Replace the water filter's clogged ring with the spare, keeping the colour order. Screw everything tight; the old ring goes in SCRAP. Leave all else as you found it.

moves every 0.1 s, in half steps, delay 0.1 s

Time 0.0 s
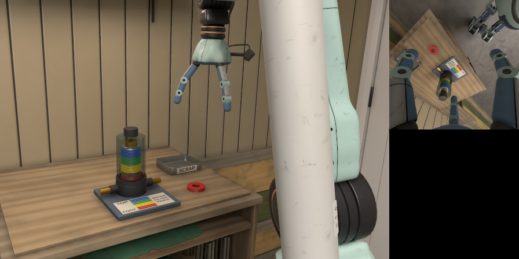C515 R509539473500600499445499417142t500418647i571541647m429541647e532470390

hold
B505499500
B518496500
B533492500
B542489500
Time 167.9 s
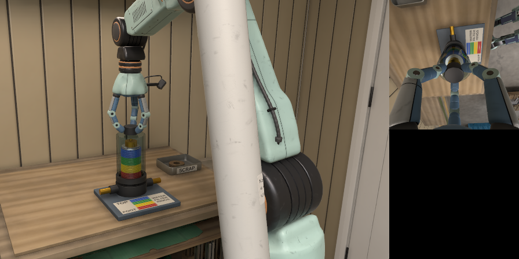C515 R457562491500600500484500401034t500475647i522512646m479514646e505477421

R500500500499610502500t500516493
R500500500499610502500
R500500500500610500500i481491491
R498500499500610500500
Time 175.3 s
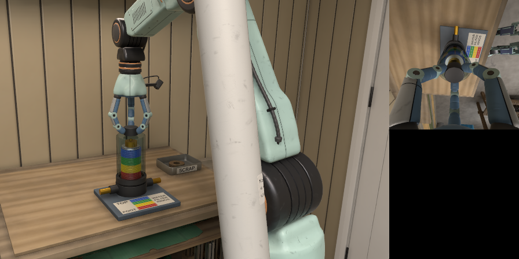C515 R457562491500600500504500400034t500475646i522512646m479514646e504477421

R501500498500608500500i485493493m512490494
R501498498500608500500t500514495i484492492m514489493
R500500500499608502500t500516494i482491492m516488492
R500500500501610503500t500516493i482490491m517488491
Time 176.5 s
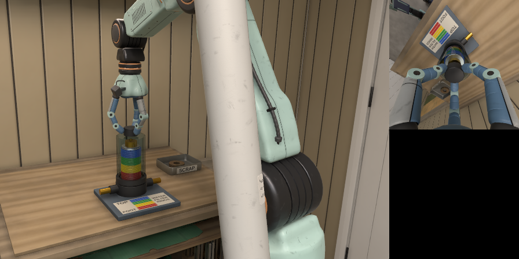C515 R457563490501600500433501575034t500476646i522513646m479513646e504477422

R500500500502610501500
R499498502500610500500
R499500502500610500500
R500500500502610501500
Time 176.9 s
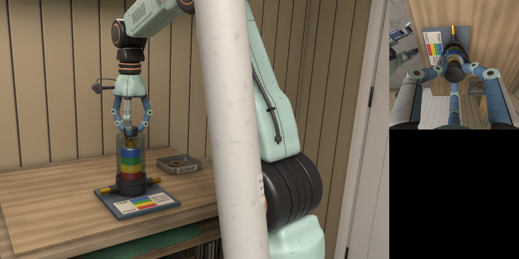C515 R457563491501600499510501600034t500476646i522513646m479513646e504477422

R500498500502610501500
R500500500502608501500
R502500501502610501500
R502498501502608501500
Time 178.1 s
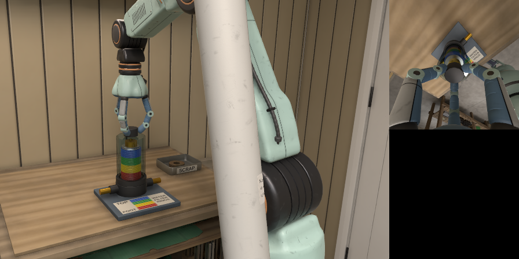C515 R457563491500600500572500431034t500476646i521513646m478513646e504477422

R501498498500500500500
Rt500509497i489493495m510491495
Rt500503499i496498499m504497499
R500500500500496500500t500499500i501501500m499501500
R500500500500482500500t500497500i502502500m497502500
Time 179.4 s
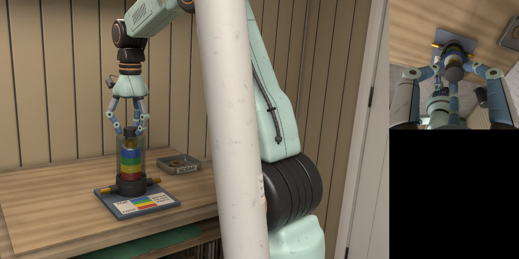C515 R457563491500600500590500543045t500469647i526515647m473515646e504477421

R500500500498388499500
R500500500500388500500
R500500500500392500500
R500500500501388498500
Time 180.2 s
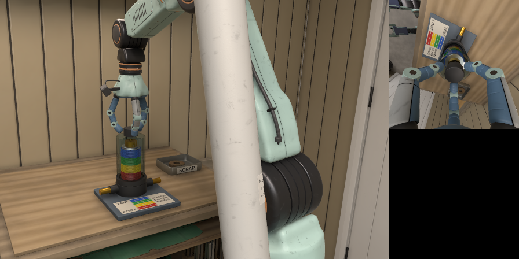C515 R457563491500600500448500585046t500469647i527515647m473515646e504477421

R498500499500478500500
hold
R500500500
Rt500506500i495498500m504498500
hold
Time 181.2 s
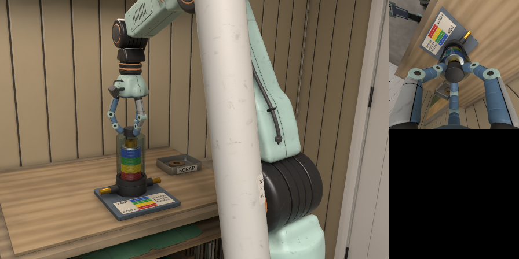C515 R457563490500600500433500574036t500475648i523514647m477514647e504477421

Rt500534479i461477469m539477470
R500500500500506500500t500532480
R500498500500540500500m537478472
R499498502500578500500
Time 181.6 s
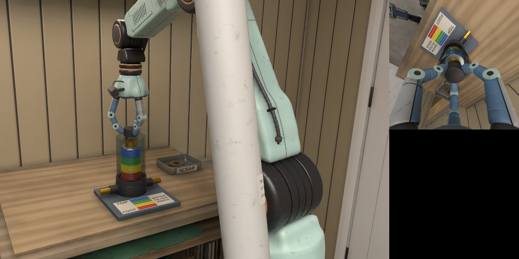C515 R457563490500600500437500577032t500477646i521513646m479513646e504477421

R499498502500594500500t500531481
R499498502502596501500
R499498502502598501500
R501498503499594502500
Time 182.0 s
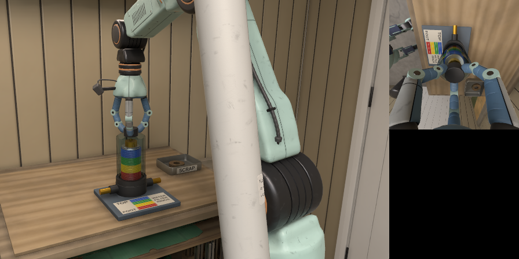C515 R457563490500600500502500600032t500477646i521512646m479512646e504477422

R501498503499568502500
R501498503500542500500
R499498502500530500500
R499498502500528500500
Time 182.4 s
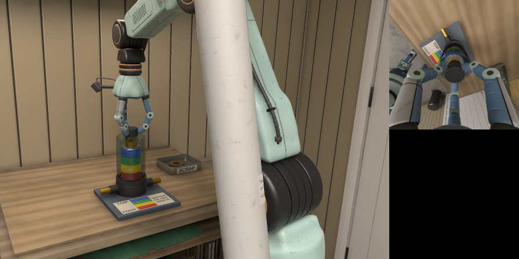C515 R457563490500600500545500589032t500477646i522511646m480513646e504477422

R501498503502528501500i460481470m535477472
R501498503502528501500
R499498502500528500500m533475473
R499498502500528500500
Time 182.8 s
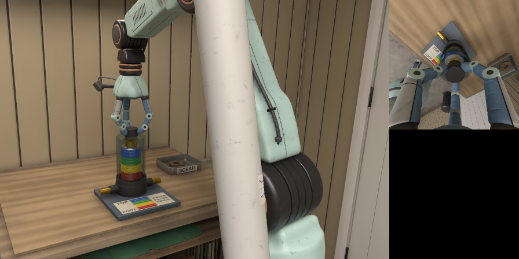C515 R457563490500600500562500578032t500477646i523510646m482515645e504477421

R501498503500522500500i458484470
R501498503500514500500m532474472
R501498503500510500500
R501498503500510500500
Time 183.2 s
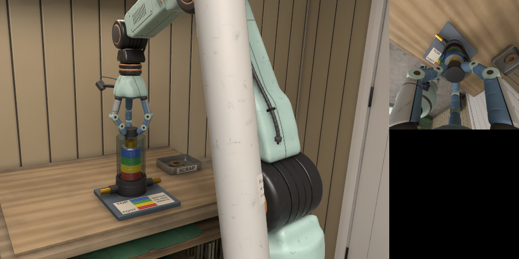C515 R457563490500600500572500569032t500477646i523510646m482514645e504477422

R501498503500512500500i457485470m531473472
R501498503502512501500
R501498503502510501500
R501498503500510500500t501532481i457486470m531472473
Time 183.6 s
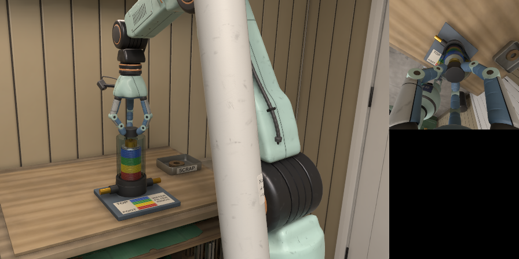C515 R457563490500600500577500564032t500477646i524510646m482514645e504477421

R501498503500512500500
R501498503500512500500
R500500500500496500500t501532481i455488470m529470473
hold
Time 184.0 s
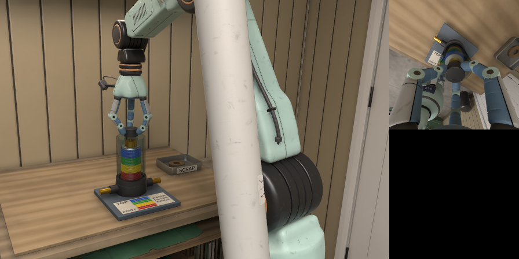C515 R457563490500600500580500560032t500477646i524509646m483515645e504477421

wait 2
Rt501531481i455489469m529469472
Rt501519491i473489486m518481487
R499498502t500502499i497499499m502498499
R499496502t500498500i501501500m499501500
R500496500t500497500i503502500m497502500
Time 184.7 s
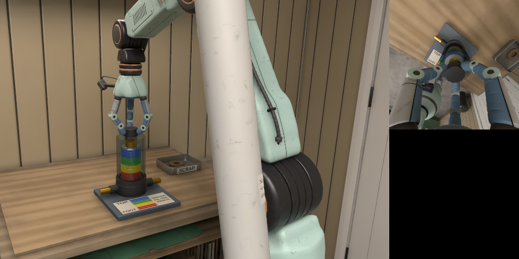C515 R457563490500600500577500563035t500475646i525510646m481515646e504477421

R500488500t500491500i506506500m492503500
R500470500t500477500i518514500m479509500
R503448497t500477500i517513500m478509501
R511426493501502498500i512509500
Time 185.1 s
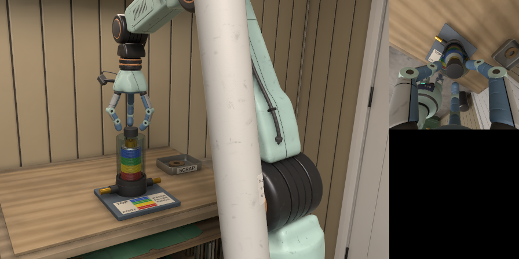C515 R457558490500600500578500563063t500460647i536519647m468521646e505477421

R527422482501504498500t500494500
R554438466500508500500t500499500m497501500
R577462451498512499500m499500500
R588482444498514499500i500501500
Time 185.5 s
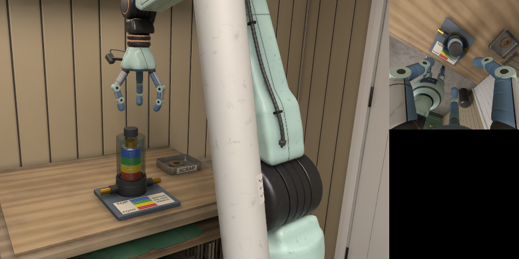C515 R465544485500600501581500559085t500449646i543524647m457526647e510473414

R577496449500514500500
R558500461500512500500
R536502477499508497500
R513502492
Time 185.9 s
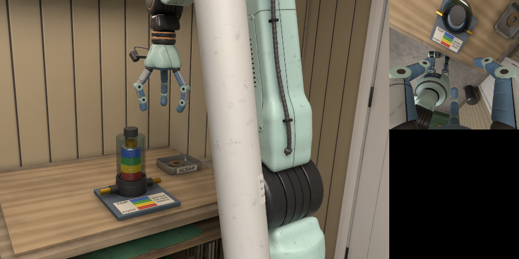C515 R480543475499600501586500551085t500450646i543525647m457525647e520468399

R503500499
hold
R500500500
hold
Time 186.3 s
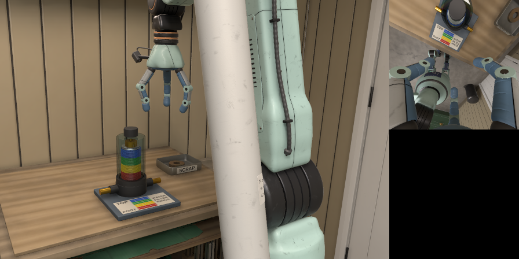C515 R481543474500600500586500551085t500450646i543525647m457525647e520468398

hold
hold
hold
hold
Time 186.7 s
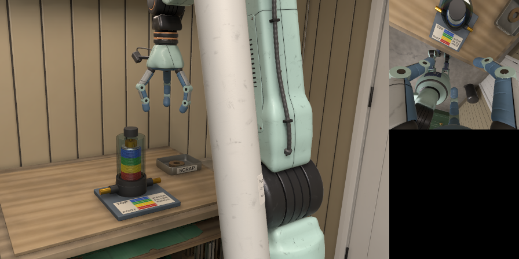C515 R481543475500600500586500551085t500450646i543525647m457525647e520468398

hold
hold
hold
hold
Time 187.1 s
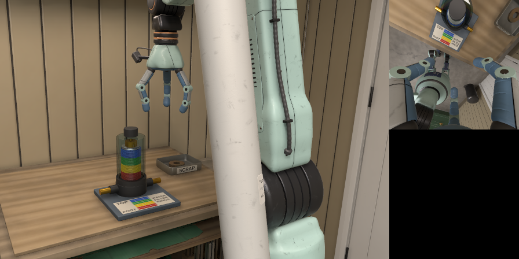C515 R481543475500600500586500551085t500450646i543525647m457525647e520468398

done
